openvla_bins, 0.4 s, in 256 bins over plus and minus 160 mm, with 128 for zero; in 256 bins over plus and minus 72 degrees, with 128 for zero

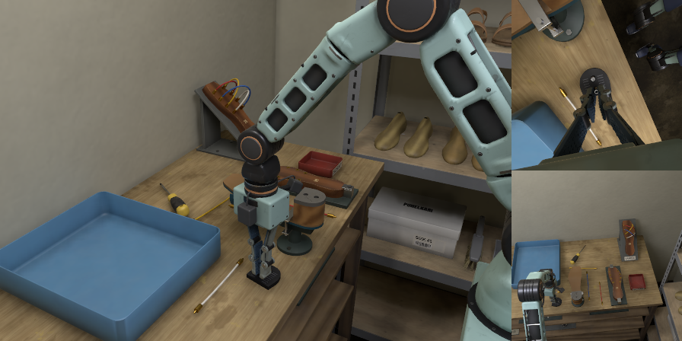R 12 198 981, 1 89 45, 75 29 -60, 7. Base. Camera 657, 0 -89 -45

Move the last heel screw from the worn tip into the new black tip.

128 134 131 128 128 128 1 128 128 128
